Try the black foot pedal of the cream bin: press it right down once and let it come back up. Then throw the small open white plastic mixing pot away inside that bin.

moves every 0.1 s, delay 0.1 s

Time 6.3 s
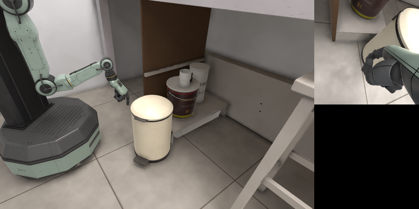C534 R434668502461592502591539487000t541593614i537632646m507548577r487545571e350621472

R501524452500501505500
R500523453500501503500
R499523452500501502500
R500524452500501499500
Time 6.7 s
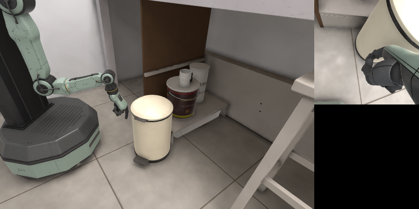C534 R434679480453588505587547486000t541593614i537632646m507548577r487545571e349621472

R503523452500501497500
R506523453500501495500
R510523454499502494500
R515523456499501492500
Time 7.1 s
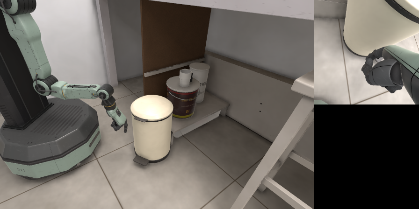C534 R436689459455589508588545485000t541593614i537632646m507548577r487545571e350621472

R520524458499500491500
R525525461499500491500
R527528466499500491500
R526531475499500491500
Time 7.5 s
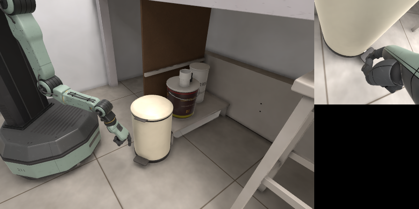C534 R444701440465593509592536485000t541593614i537632646m507548577r487545571e358621468

R524533484500500492500
R517532493
R510529500499500497500
R505525503
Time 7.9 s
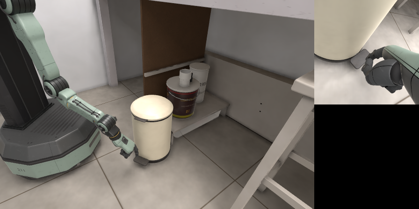C534 R454715432474596510595528485000t541593614i537632646m507548577r487545571e369619462

R503520504
R502516503
R501515502
R501515501
